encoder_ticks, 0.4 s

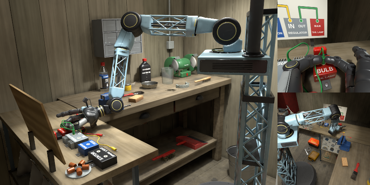R joints -4 79 24 97 -33 -60 74, 791 438 52, 67 71 -21, 73 -69 -2, 3, tips 0 -15 157, 30 98 175, 0 12 159, -30 98 175. Torso joints 716. Base. Camera 32 1384 510, 34 -91 -25, -94 -34 -4
2006,2952,2321,3154,1672,1360,2887,3,0,-15,157,30,98,175,0,12,159,-30,98,175,716,0,0,2048

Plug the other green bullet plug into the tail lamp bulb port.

2002,2945,2316,3159,1676,1358,2891,0,0,2,145,30,94,177,0,-17,139,-30,95,176,715,0,0,2048
